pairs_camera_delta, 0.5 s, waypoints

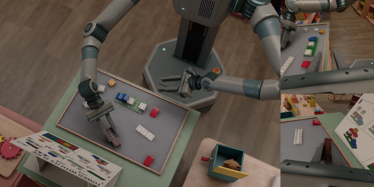R -128 203 1611, 42 87 27, -85 48 -23, 30. L 108 -43 1669, -77 4 64, 30 -86 41, 46. Base. Camera 2365, 1 -42 -91

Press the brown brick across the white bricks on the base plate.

R: position x=+82 y=-134 z=+7 rotation rx=-0.1 ry=-9.3 rz=-20.3 grip=-30 | L: position x=+0 y=+0 z=+0 | base forward=+0 left=+0 turn_left=+0.0
